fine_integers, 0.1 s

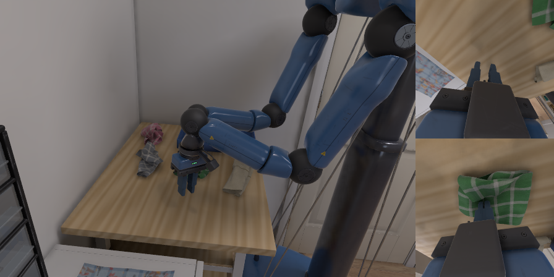R 492 -48 16, 1 0 -100, -18 -98 -1, 2. L 510 148 73, 7 0 -100, -82 -57 -5, 22. Base. Camera 480 828 583, -3 -90 -44, -100 0 6
49187,-4750,1647,-31231,2871,-80,217,50995,14762,7341,-27573,14372,-901,2201,0,0,0

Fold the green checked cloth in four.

49079,-4820,1332,-31251,2865,-11,359,51011,14759,7335,-27573,14371,-896,2201,-15,1,0
